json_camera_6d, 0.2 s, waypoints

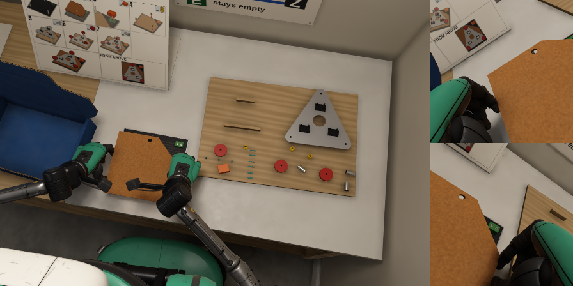R -102 84 1115, -9 29 95, 21 -93 31, 1, tips 13 36 124, 16 60 125, 7 44 72, -10 41 65, -22 39 59. L -296 62 1124, 13 33 93, -19 93 -31, 38, tips 12 -10 125, 13 -84 125, 6 -44 73, -9 -40 64, -21 -40 59. Base. Camera 1146, 0 -31 -95
{"right": {"position": [-0.102, 0.084, 1.115], "rotation": [-0.974, -0.224, -0.025, 0.205, -0.930, 0.306], "gripper": 0.001, "thumb": [0.013, 0.036, 0.124], "index": [0.016, 0.060, 0.125], "middle": [0.007, 0.044, 0.072], "ring": [-0.010, 0.041, 0.065], "little": [-0.022, 0.039, 0.059]}, "left": {"position": [-0.296, 0.062, 1.124], "rotation": [0.973, 0.132, -0.187, -0.185, 0.933, -0.308], "gripper": 0.038, "thumb": [0.012, -0.010, 0.125], "index": [0.013, -0.084, 0.125], "middle": [0.006, -0.044, 0.073], "ring": [-0.009, -0.040, 0.064], "little": [-0.021, -0.040, 0.059]}, "base": [0.000, 0.000, 0.000]}

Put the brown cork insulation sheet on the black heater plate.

{"right": {"position": [-0.102, 0.071, 1.120], "rotation": [-0.974, -0.227, -0.027, 0.208, -0.929, 0.305], "gripper": 0.002, "thumb": [0.016, 0.035, 0.124], "index": [0.016, 0.059, 0.125], "middle": [0.007, 0.044, 0.072], "ring": [-0.010, 0.041, 0.065], "little": [-0.021, 0.039, 0.058]}, "left": {"position": [-0.289, 0.049, 1.129], "rotation": [0.968, 0.151, -0.201, -0.208, 0.930, -0.304], "gripper": 0.039, "thumb": [0.016, -0.010, 0.125], "index": [0.015, -0.083, 0.126], "middle": [0.006, -0.044, 0.072], "ring": [-0.010, -0.040, 0.064], "little": [-0.021, -0.040, 0.058]}, "base": [0.000, 0.000, 0.000]}
